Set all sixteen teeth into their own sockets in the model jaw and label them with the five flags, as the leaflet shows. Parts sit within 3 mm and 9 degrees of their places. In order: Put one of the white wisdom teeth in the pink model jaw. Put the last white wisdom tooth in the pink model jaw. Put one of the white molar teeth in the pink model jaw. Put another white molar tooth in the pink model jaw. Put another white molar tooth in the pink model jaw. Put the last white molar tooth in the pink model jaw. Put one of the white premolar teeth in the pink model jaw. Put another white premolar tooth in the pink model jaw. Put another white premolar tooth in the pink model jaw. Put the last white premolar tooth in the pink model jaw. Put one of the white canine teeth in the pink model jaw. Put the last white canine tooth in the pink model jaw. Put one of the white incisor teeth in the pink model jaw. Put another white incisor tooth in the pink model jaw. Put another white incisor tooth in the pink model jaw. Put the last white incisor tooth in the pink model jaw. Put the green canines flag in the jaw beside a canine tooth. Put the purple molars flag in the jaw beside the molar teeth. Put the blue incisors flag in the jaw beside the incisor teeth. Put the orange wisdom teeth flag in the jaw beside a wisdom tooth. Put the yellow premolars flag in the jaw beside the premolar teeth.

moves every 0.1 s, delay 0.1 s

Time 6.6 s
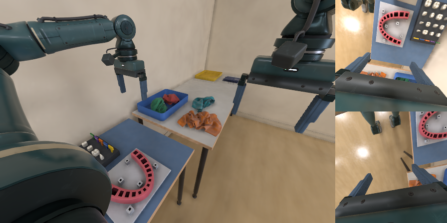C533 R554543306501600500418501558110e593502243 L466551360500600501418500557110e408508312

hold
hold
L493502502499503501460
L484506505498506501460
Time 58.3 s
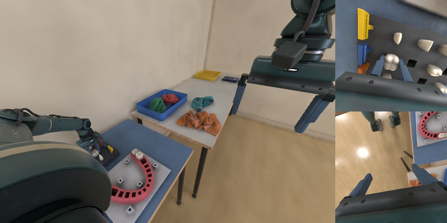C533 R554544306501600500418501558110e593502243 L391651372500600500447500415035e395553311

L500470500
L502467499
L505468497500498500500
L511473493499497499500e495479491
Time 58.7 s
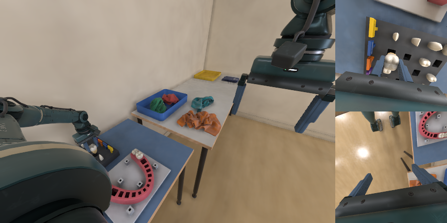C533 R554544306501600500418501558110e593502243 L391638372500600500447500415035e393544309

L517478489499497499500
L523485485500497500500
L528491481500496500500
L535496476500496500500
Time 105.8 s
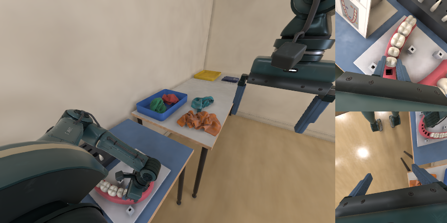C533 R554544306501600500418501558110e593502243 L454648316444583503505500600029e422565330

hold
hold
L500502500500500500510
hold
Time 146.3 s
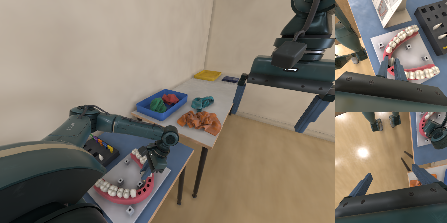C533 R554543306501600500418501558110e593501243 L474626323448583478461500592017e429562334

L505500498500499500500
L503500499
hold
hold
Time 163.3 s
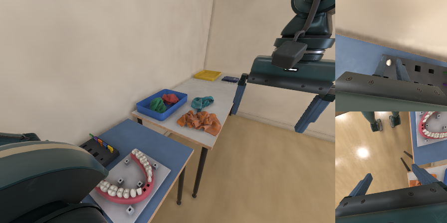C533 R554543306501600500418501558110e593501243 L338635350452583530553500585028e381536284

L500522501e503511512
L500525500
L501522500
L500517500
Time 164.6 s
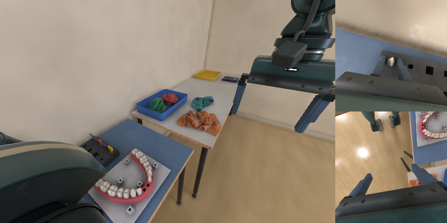C533 R554543306501600500418501558110e593501243 L339651350452583530553500585033e385544295

hold
hold
hold
L500499500
L500492500
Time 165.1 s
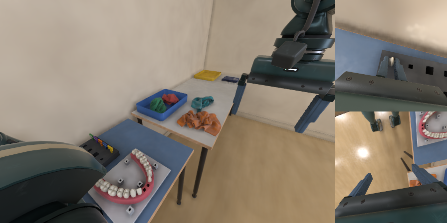C533 R554543306501600500418501558110e593501243 L339650350452583530553500585017e385544295

L500484500
L500474499
L501466500500499500500
L506463499500495500500
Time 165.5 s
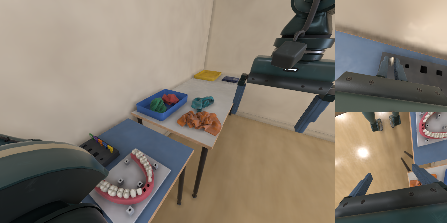C533 R554543306501600500418501558110e593501243 L339642350452583529552500585017e383540290

L514464497500491500500e495485477
L525472496499489500500
L534482495500489500500
L542491493500488500500
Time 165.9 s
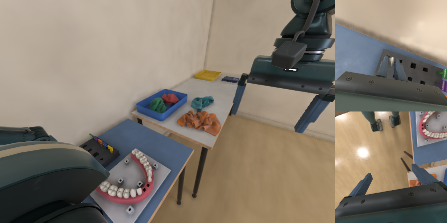C533 R554543306501600500418501558110e593501243 L347628349449583522541500591017e381533281

L549497492500487500500
L552500492500486500500e501507509
L553501492499485500500e502512515
L554501492499486500500e503513518
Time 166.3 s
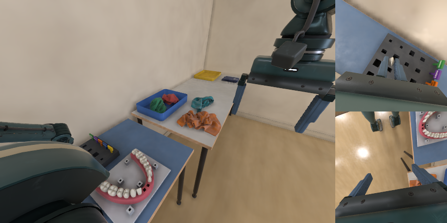C533 R554543306501600500418501558110e593501243 L368626345445583512522500598017e381532282

L554502492500486500500
L553501492500486500500
L553501491499486500500
L554501491500485500500
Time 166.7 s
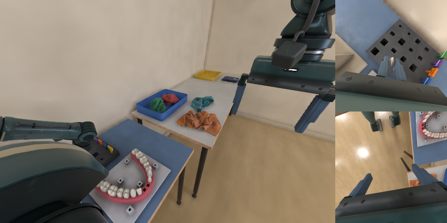C533 R554544306501600500418501558110e593501243 L392626342444583500501500600017e384538291

L554500492500485500500
L554500492500486500500
L554500491500486500500
L554500491500486500500
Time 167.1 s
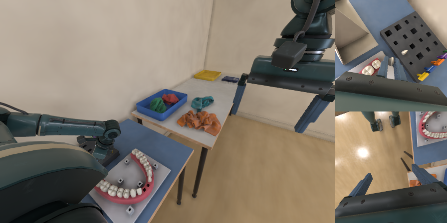C533 R554544306501600500418501558110e593501243 L416626338445583488479500598017e390545305

L554500492499486499500
L553501492499486499500
L554500492500486500500
L555500492500485500500e535512528
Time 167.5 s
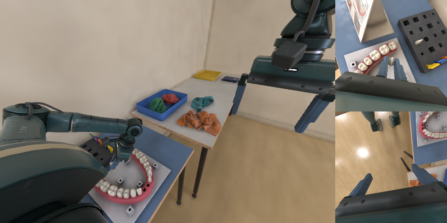C533 R554544306501600500418501558110e593501243 L440626334449583476458500591017e401552318

L554500492500486500500
L555500492500486500500
L553501492500486500500
L548501493500488500500
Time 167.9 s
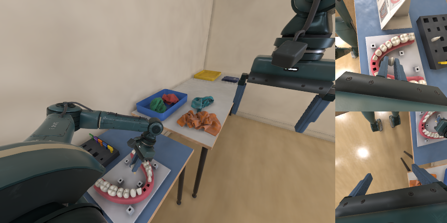C533 R554543306501600500418501558110e593501243 L464626331455583466440500580017e417558330

L539500494500490499500
L526500496501494499500
L514500498
L506500499
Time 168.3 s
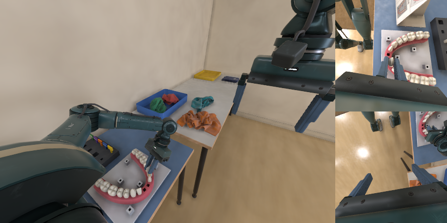C533 R554543306501600500418501558110e593501243 L479626328460583461431500572017e429562334

L502500500
L501500501
hold
L500500500
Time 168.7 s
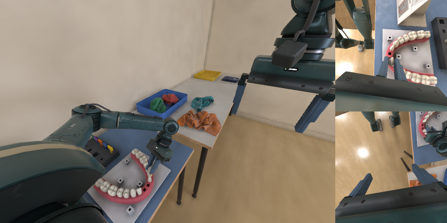C533 R554543306501600500418501558110e593501243 L480626328460583461431500572017e431562335

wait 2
L494500494
L487501487
L484504484
L485506485
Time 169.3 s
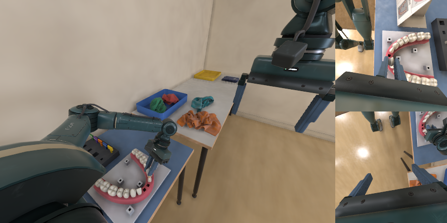C533 R554543306501600500418501558110e593501243 L477626326460583462431500572017e428562334

L490510489499500500500
L494515494
L498522498e503505500
L500527500e507507501
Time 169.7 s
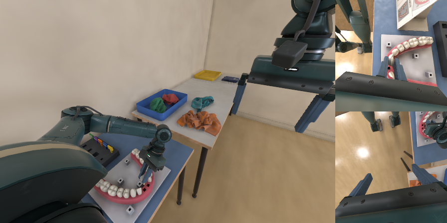C533 R554543306501600500418501558110e593501243 L472631321460583461431500572017e424563332

L500525500
L500521500
L500518500
L500517500
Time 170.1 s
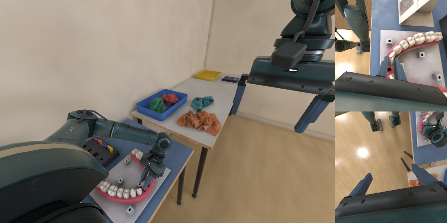C533 R554544306501600500418501558110e593502243 L472642321460583461431501572017e426566332

L500515500
L500513500
L500507500
hold
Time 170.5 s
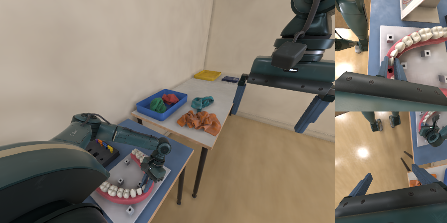C533 R554544306501600500418501558110e593502243 L472648321460583461431501572017e428569332

hold
L500502500501500500510
hold
hold
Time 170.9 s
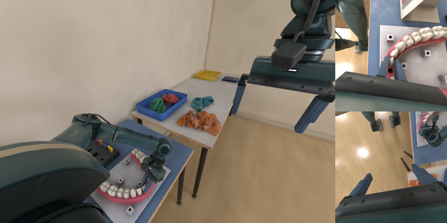C533 R554544306501600500418501558110e593502243 L472649321460583461431500572021e428569332

hold
L500499500
L500491500
L500482501
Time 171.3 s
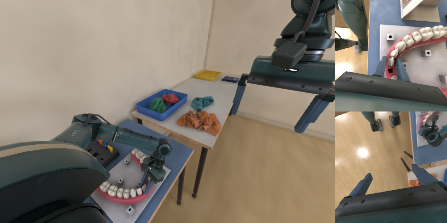C533 R554544306501600500418501558110e593502243 L472649321460583462431500572027e428569332

L499477501500501499500
L496476502500503499500
L485480506501508499500
L476486510502513497500
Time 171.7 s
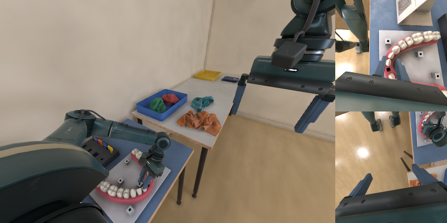C533 R554544306501600500418501558110e593502243 L471639322460584464434500575027e425566332

L469493512503516496500
L466497514503517495500
L465499515502517495500
L465501514502517495500
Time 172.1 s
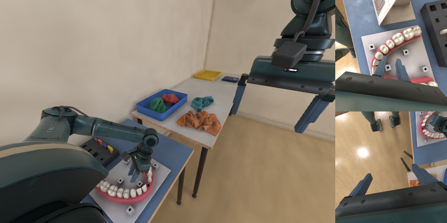C533 R554544306501600500418501558110e593502243 L457636327458588477453501589027e414560327

L465501514502518495500
L465501514502518495500
L465501514502517495500
L465501514501517495500
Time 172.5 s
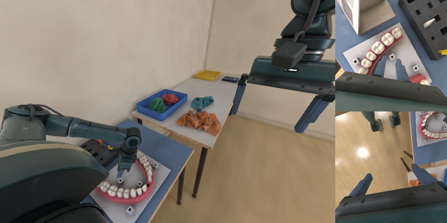C533 R554544306501600500418501558110e593502243 L441636333461592491479500598027e401553318

L466500514501518494500
L466500514501518494500
L466501514500518494500e481486473
L466501514499518494500
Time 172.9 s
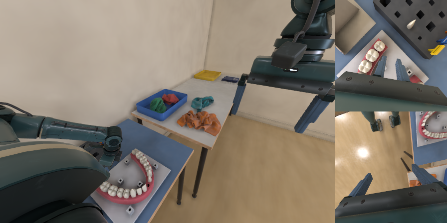C533 R554544306501600500418501558110e593502243 L426636340468595502506500600027e391545306

L467500513499517494500
L466500513499517495500
L466500513499518495500
L466501512498518495500
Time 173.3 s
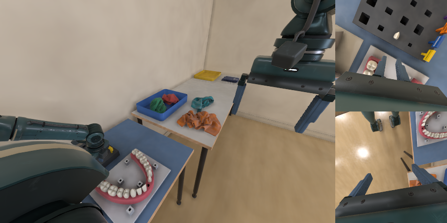C533 R554544306501600500418501558110e593502243 L411636345477597508532500595027e385540296

L469501511498516495500
L473500510498514496500
L480499507499509498500
L487500505
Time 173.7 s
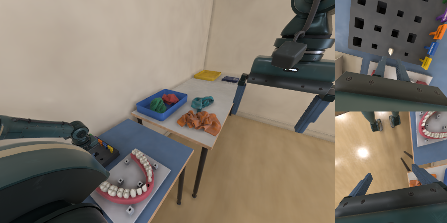C533 R554544306501600500418501558110e593501243 L398637350485599509552500585027e384536291

L493500503
hold
L499500500
hold
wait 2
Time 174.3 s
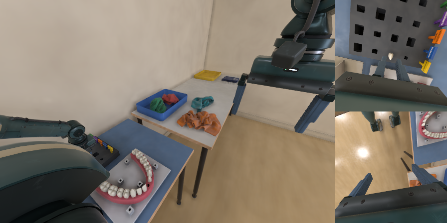C533 R554544306501600500418501558110e593501243 L395637351486599509553500585027e383536290

hold
L500507501500500500506
L499515502
L499522501e503509510
L499525500
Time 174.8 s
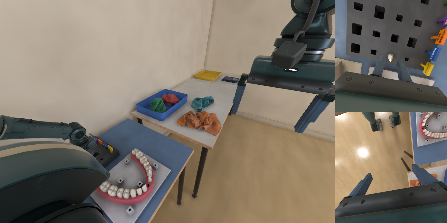C533 R554544306501600500418501558110e593501243 L395641351485599509553500585033e384537292

L500521501
L500517500
L500513500
L500510500
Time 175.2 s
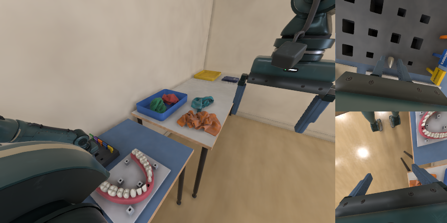C533 R554544306501600500418501558110e593501243 L395650351486599509553500585033e386541297

L500505500
hold
L500500499
hold
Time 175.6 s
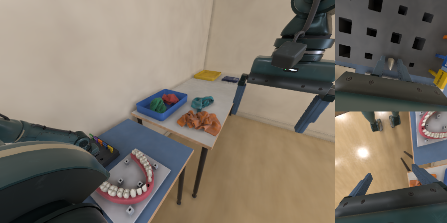C533 R554544306501600500418501558110e593502243 L395652352486599509553500585033e387542299

L500500500500500500480
hold
hold
hold
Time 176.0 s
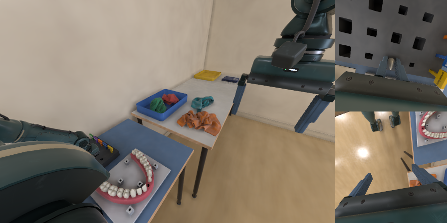C533 R554544306501600500418501558110e593502243 L395652351486599509553500585018e387542299

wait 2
L500499500
L500492500
L500483500
L500474500
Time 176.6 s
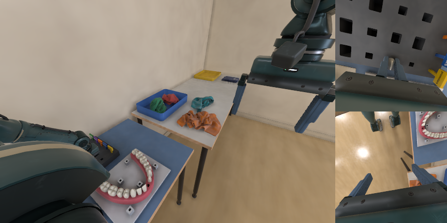C533 R554544306501600500418501558110e593502243 L395650351486599509553500585017e386541298

L501468500500498500500
L503467499500492500500
L507470497500485500500e495496486
L513476496500483500500
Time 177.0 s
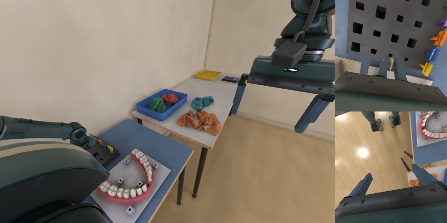C533 R554544306501600500418501558110e593502243 L396637351485598509549500587017e384537291

L518481495500484500500
L523487492499483500500
L527491491499482500500
L530496491499482500500
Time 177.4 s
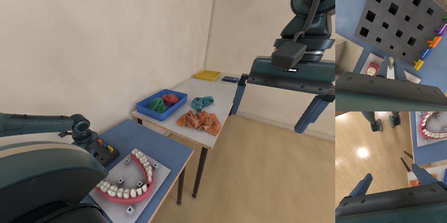C533 R554544306501600500418501558110e593502243 L403629349483599505525500597017e383536289

L530499491500482500500
L530500490500482500500
L530500490500482500500
L531500490500482500500
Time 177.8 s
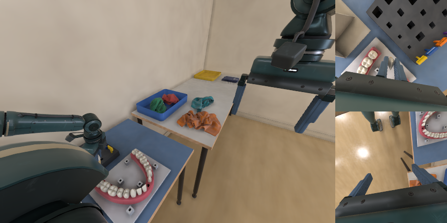C533 R554544306501600500418501558110e593502243 L416627345483599500497500600017e384538293

L531501490500482500500
L530501490499482500500
L530500491499482500500
L531500491500482500500
